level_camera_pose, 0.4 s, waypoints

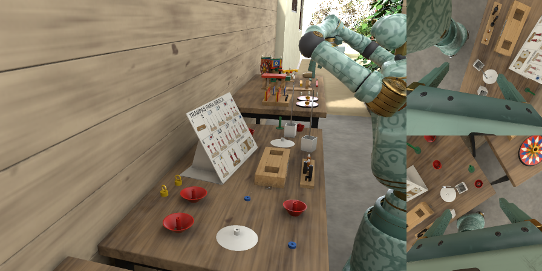R 562 237 1707, -19 97 15, 64 0 77, 110. L 534 237 1444, -5 97 -23, -98 0 21, 110. Base. Camera 1344, -1 33 95, 100 2 0
R641559677481597515564500577110 L633559611495597477402500521110 B500500500

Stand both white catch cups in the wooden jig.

R636560675480597513556500583070 L632560612492597478407500536070
